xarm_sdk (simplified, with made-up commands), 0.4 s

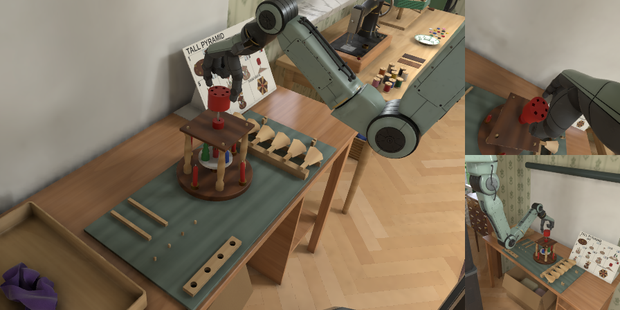R 623 80 307, 2 0 -100, 100 -8 2, 46, tips 20 11 148, 19 101 150, 8 52 89, -13 49 80. Base. Camera 30 777 821, 48 -62 -62, -75 -66 8
arm.set_servo_cartesian([623.0, 80.2, 307.2, 178.8, -0.1, 85.6])
arm.set_gripper_position(342)
arm.move_thumb(19.7, 11.5, 148.4)
arm.move_index(19.3, 101.5, 150.1)
arm.move_middle(8.1, 52.4, 89.2)
arm.move_ring(-13.4, 48.8, 79.5)
base.move(0.0, 0.0, 0.0)

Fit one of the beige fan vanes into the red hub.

arm.set_servo_cartesian([617.6, 31.0, 299.5, 178.7, -0.1, 86.3])
arm.set_gripper_position(175)
arm.move_thumb(19.7, 27.8, 148.4)
arm.move_index(19.8, 85.1, 150.1)
arm.move_middle(8.1, 52.9, 88.7)
arm.move_ring(-13.5, 48.8, 79.1)
base.move(0.1, 0.0, 0.0)
